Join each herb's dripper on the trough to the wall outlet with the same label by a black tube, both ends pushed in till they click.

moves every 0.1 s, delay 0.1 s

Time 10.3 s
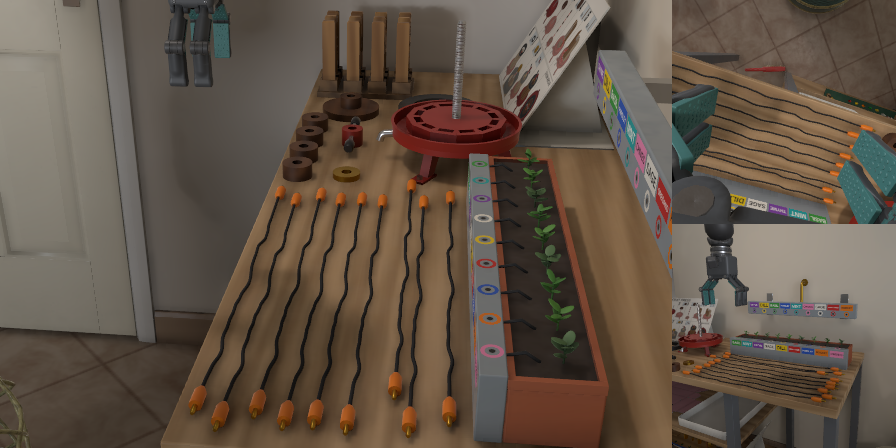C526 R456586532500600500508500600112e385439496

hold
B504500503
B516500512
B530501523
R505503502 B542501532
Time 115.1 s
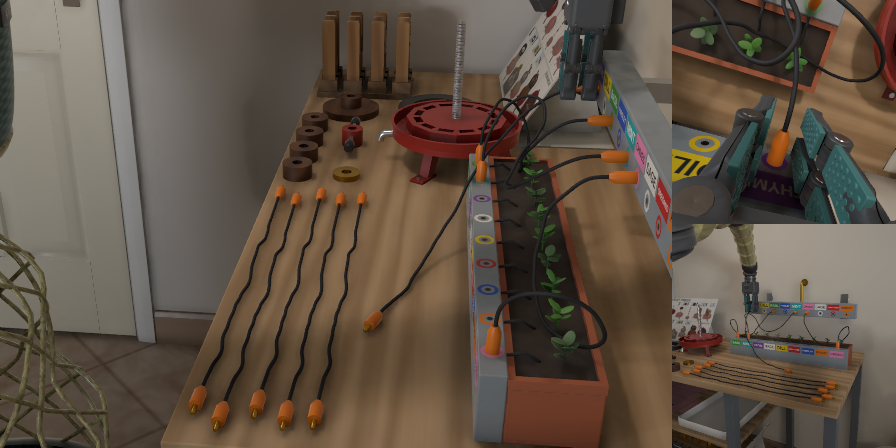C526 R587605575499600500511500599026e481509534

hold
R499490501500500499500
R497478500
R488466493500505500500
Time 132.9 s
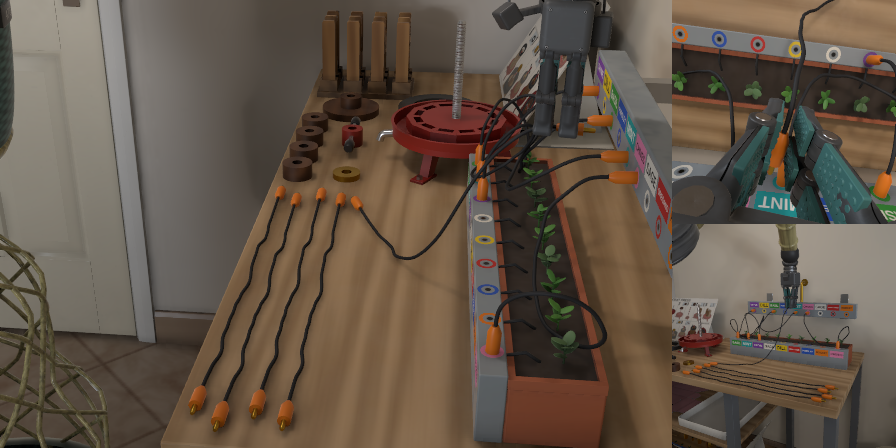C526 R566595515500600499525501597013e467471494

R521522536501490500500
R522525517500493500500
R514517503
R504506499501499499500
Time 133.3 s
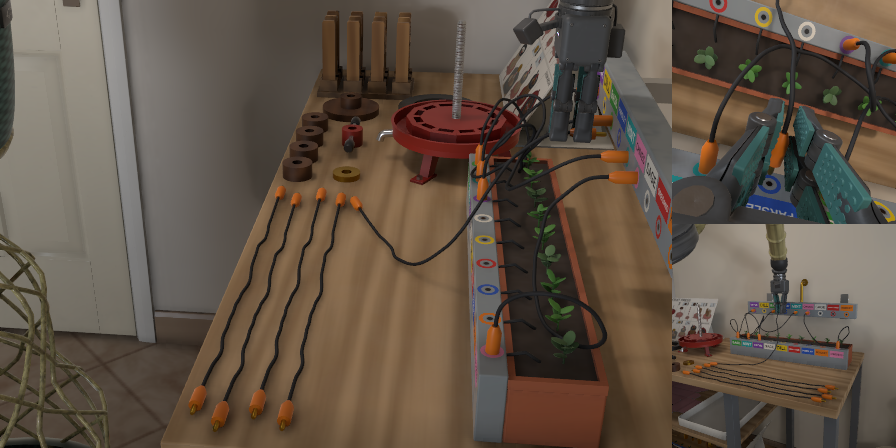C526 R575605528499600499511501599013e474483503

hold
hold
hold
hold
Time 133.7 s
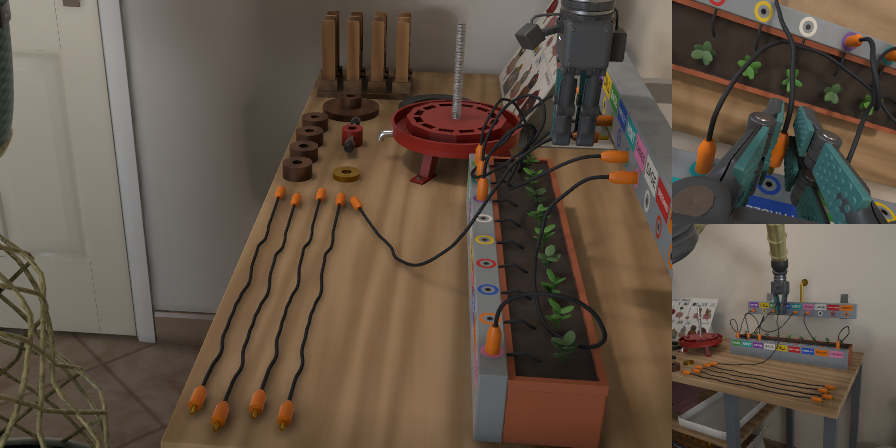C526 R575605528500600500511500599013e475484503

R500500500
hold
R501500501
R505500501
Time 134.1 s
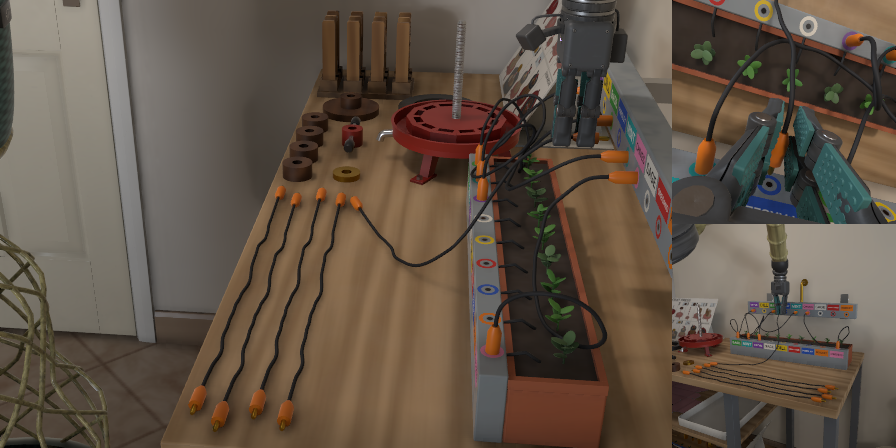C526 R575605528500600500511500599013e475485503

R509500501500501500500
R508500501
R507500500
R506499500
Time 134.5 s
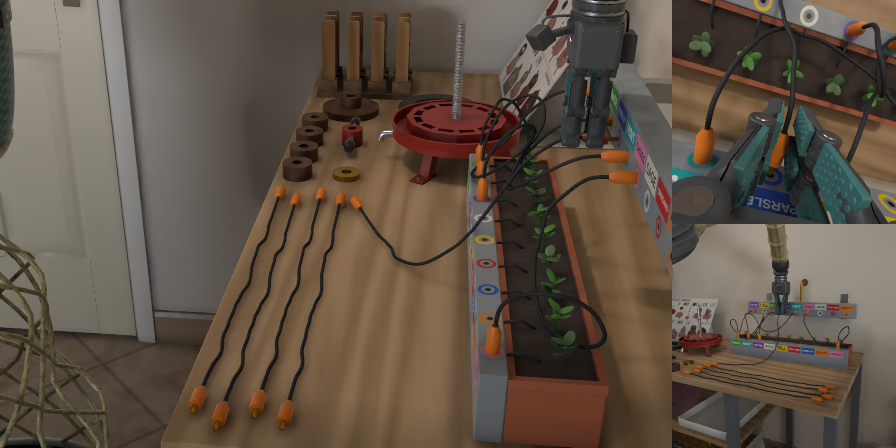C526 R579605528500600500512500599013e477487504

R507500499
R506501499
hold
hold
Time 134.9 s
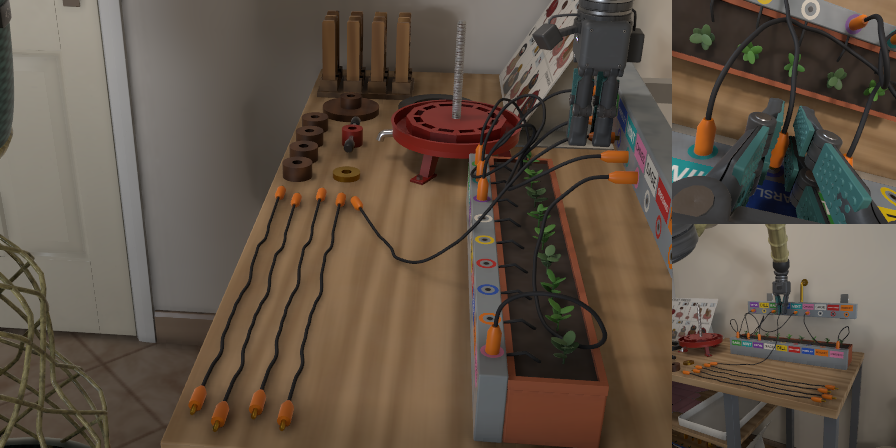C526 R580605528500600500511500599013e478489504

R505501499
R509501499
R512501498
R515501498
R513501498
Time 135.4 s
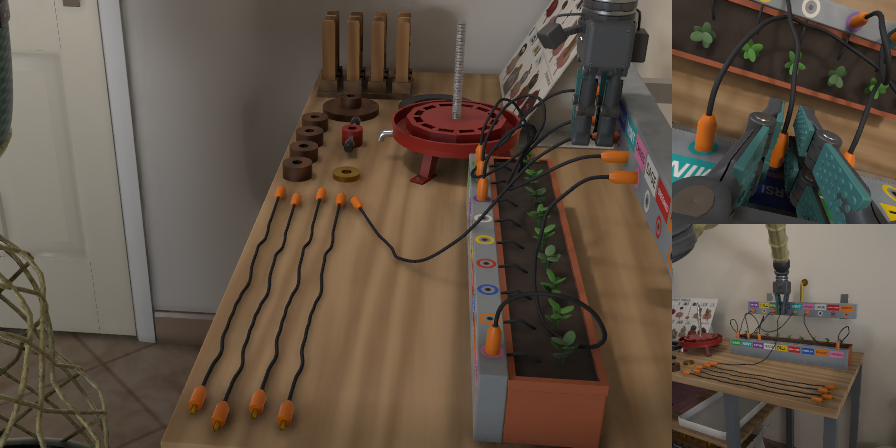C526 R582605528499600500512500599013e479492504

R514501498
R514501498
R513501498
R508501498
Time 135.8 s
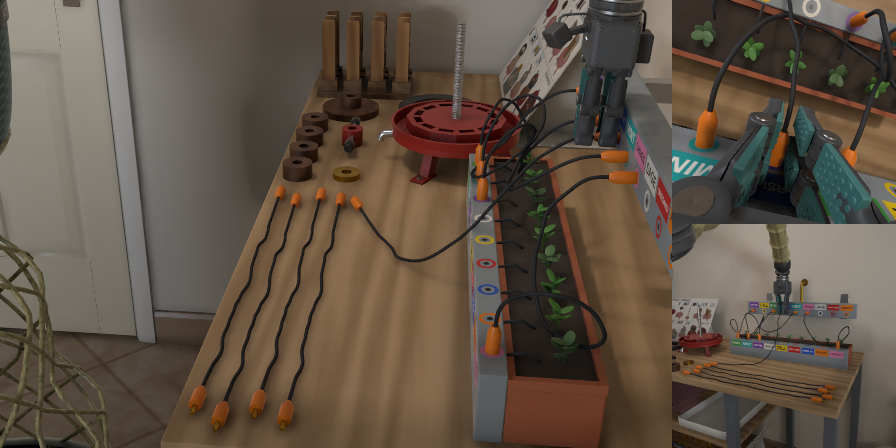C526 R582605528497600500511500599013e480494504

R503501499
R502501499
hold
hold
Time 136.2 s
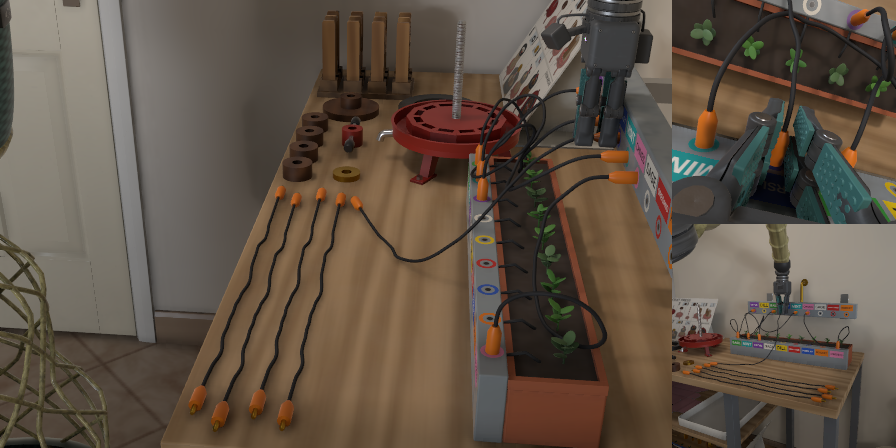C526 R582605528499600500512500599013e479492504

R500500500500500500500
hold
hold
hold
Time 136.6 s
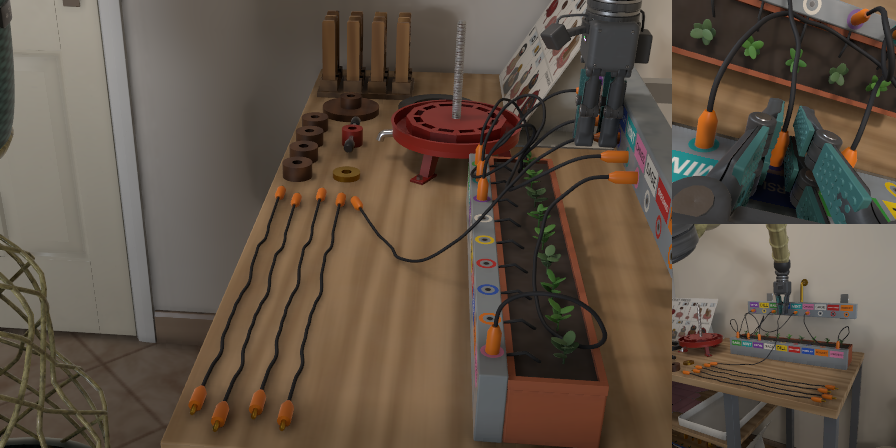C526 R582605528499600500512500599013e479491504

R500500500500500500513
hold
hold
hold
R498490502
